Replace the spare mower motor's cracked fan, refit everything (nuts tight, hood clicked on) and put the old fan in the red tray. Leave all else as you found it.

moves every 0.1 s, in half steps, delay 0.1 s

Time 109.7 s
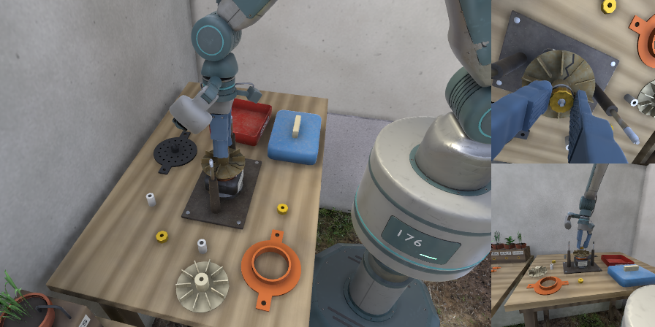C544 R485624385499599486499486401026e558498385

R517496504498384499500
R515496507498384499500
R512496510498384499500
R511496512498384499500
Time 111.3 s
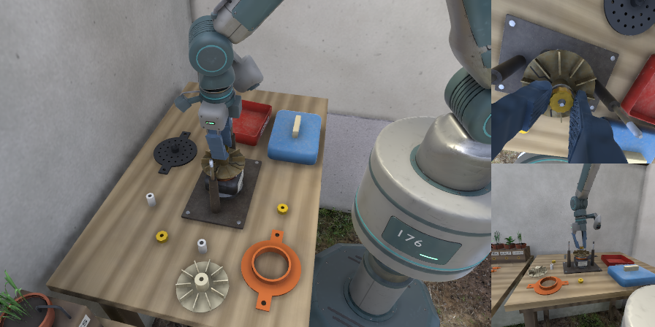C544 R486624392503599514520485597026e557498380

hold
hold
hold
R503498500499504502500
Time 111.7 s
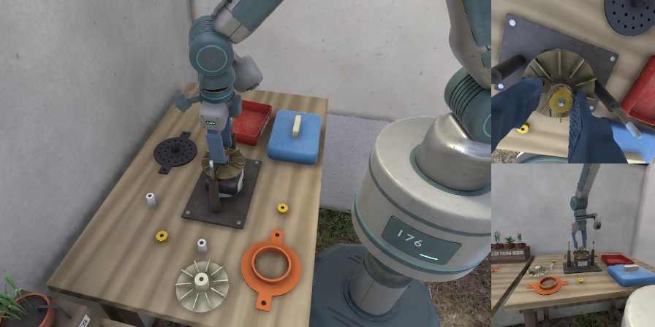C544 R486623392503599515519485597036e557498380

R507496501499522502500
R512496502500544500500
R511496499500574500500
R512498494500598500500
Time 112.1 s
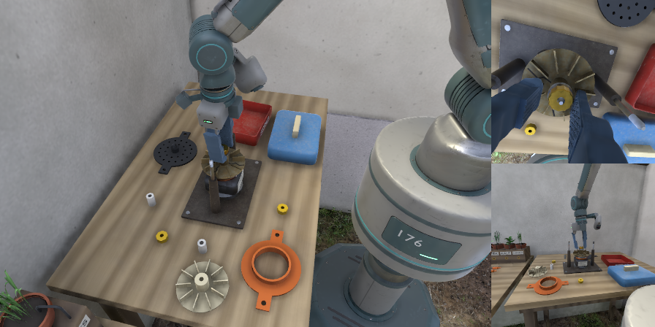C544 R487623392505599514535486593036e557498380

R515498491500608500500
R513498487500610500500
R510498485500610500500
R505498484499610502500
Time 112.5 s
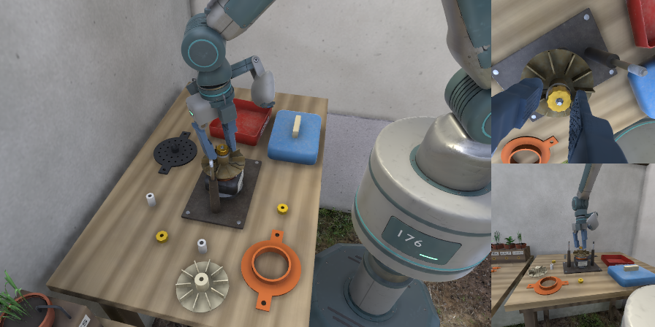C544 R489623390513599506590486541036e556500381

R503498484499608502500
R500496484500608500500
R496498486500610500500
R493498487502610501500
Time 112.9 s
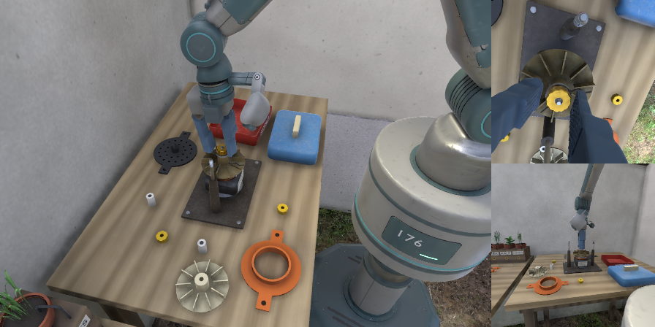C544 R489623387512599495591487461036e556500383

R490498490502608501500
R488496493502608501500
R487496497502610501500
R487498500502610501500
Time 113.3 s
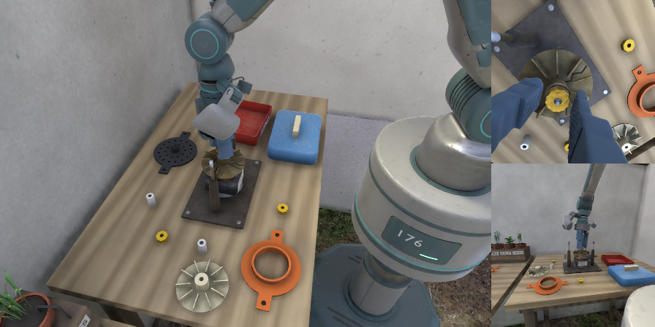C544 R487624384506599489543488410036e557499384

R487498503502610501500
R488498506502610501500
R488498508502610501500
R490496512500608500500
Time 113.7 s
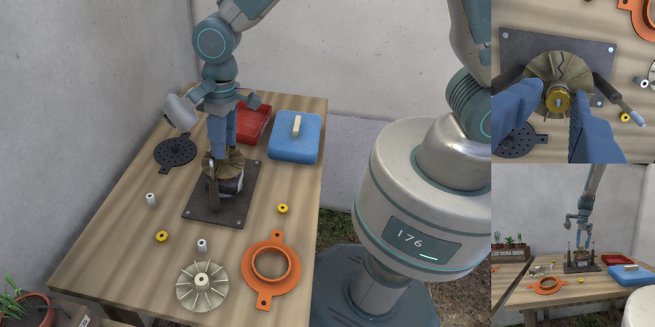C544 R483624385495599490453489413036e559497383

R491496514500608500500
R496498515501610498500
R500498516503610500500
R505498517503610500500
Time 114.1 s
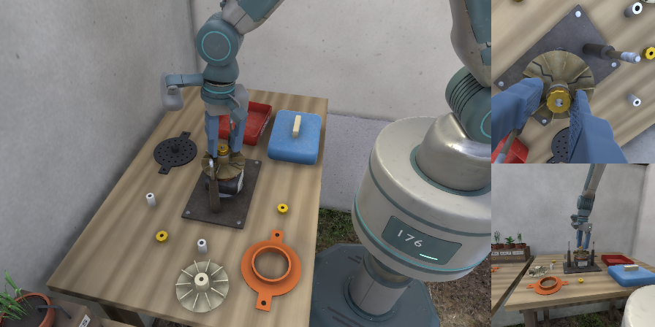C544 R481624387490599495407489466036e560497383

R507496516501610498500
R509496515501610498500
R511498514501610498500
R514498511500606500500
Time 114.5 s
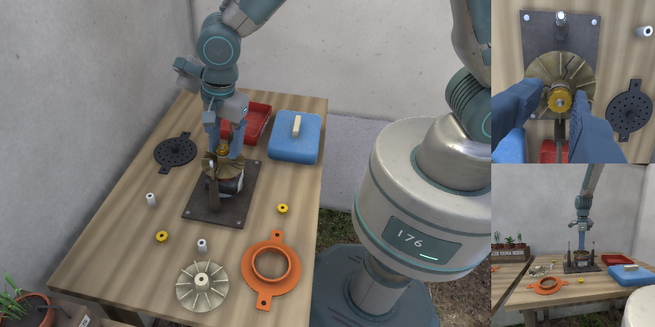C544 R482624391491599506417490555036e560497382

R513498506500586500500
R510498500500560500500
R507498498500530500500
hold
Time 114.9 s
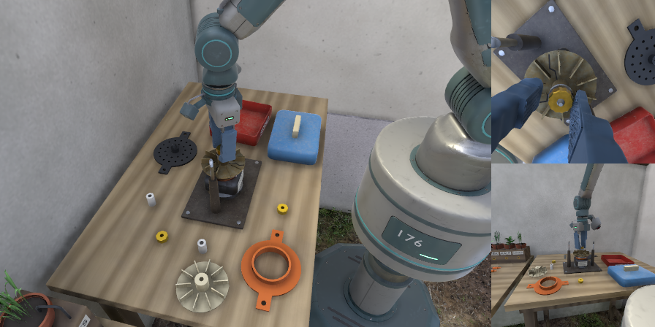C544 R484624392496600509462490592036e559497381

hold
R506498499500500500464
hold
hold
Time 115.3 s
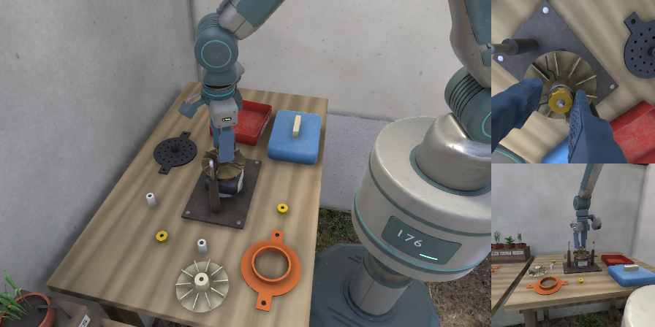C544 R484624392497599510471490595036e559497381

hold
R503496500498494499500
R498496499498470499500
R495496496498442499500
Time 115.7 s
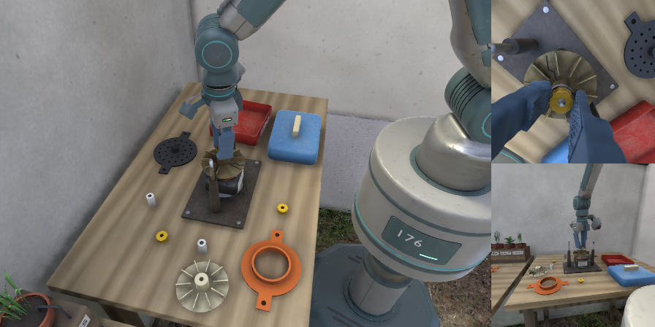C544 R484624392497599510469490595026e559497381

R493496492497414500500
R493496489497394500500
R494496488499386502500
R497496485499386502500
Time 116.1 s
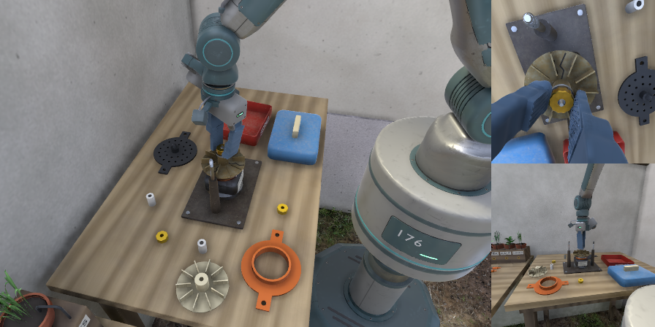C544 R482624391492600506421490560026e560497381

R500496484497386500500
R503496484497386500500
R507496485497386500500
R510496485499386502500
